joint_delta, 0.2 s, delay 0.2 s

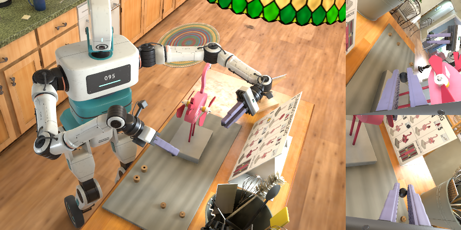R joints 77 20 -47 87 -104 77 -43, 587 35 218, 37 68 -64, 87 -2 48, 17. L joints 102 64 -106 56 -14 88 -25, 539 338 182, 16 -91 -37, -33 -41 85, 17. Torso joints 346. Base. Camera 1256 -513 1148, -59 47 -66, 55 83 9

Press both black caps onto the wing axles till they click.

R506549542643569498308483 L524498498499568551772483 B500500500
